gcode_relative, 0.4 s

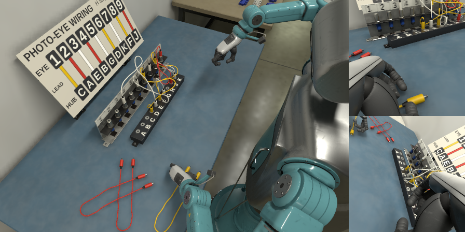R 389 -316 193, 0 0 -100, 69 72 0, 14, tips 17 27 106, 18 67 107, 6 43 74. L 357 130 13, -6 -57 -82, -100 9 0, 14, tips 17 -27 106, 17 -67 107, 6 -43 74. Base. Camera 218 505 909, 27 -54 -80, -90 -44 0

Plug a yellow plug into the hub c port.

T2 G91 G1 X-0.3 Y-5.8 Z-13.8 A0.0 B0.0 C0.0 S13.9
